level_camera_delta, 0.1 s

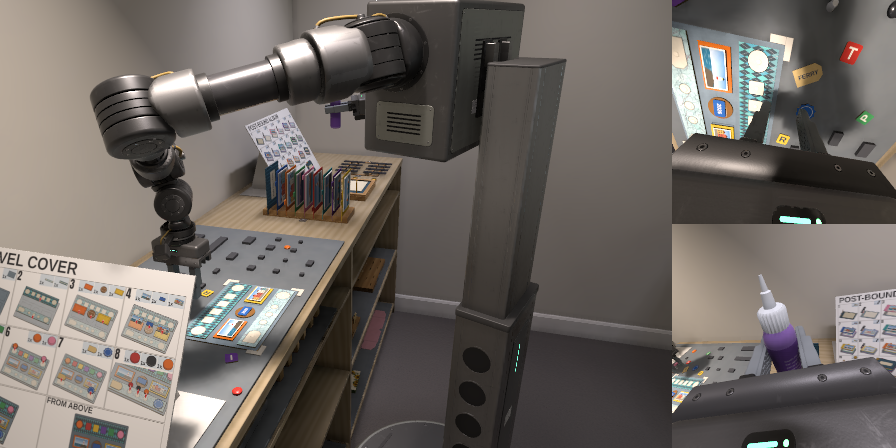R -23 252 1571, -99 14 2, 1 0 100, 32. L -322 533 928, 1 100 0, -95 1 31, 37. Base. Camera 1467, 0 38 93, 100 0 0

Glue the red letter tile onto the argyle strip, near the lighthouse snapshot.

R501500501500500500468 L446499468500502501500 B500500500
